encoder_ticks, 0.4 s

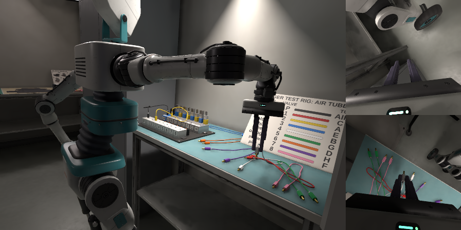R joints 113 79 -114 96 92 -91 -12, 405 -491 955, -6 -5 -100, -47 88 -2, 12. L joints -51 17 11 73 113 -27 -31, 64 372 513, 49 -19 -85, -77 36 -52, 30. Torso joints 377. Base. Camera -250 -860 1207, 58 78 -21, 81 -59 5
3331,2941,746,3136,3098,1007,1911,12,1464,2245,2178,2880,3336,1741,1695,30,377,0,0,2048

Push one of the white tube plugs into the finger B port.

3369,3058,807,3170,3161,1059,1917,0,1464,2245,2178,2879,3336,1742,1695,30,377,0,0,2048
